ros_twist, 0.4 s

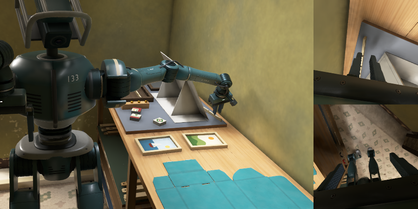R 398 -124 1176, 0 0 -100, 0 -100 0, 110. L -196 816 932, -36 16 -92, 7 -98 -20, 20. Base. Camera 1178 -13 1590, -87 31 -38, 30 95 8

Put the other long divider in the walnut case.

right_twist: {linear: {x: 0.000, y: 0.000, z: 0.000}, angular: {x: 0.00, y: 0.00, z: 0.00}}
right_gripper: {position: 0.110}
left_twist: {linear: {x: -0.033, y: 0.010, z: -0.001}, angular: {x: 0.00, y: 0.01, z: 0.04}}
left_gripper: {position: 0.020}
cmd_vel: {linear: {x: 0.000, y: 0.000}, angular: {z: 0.000}}
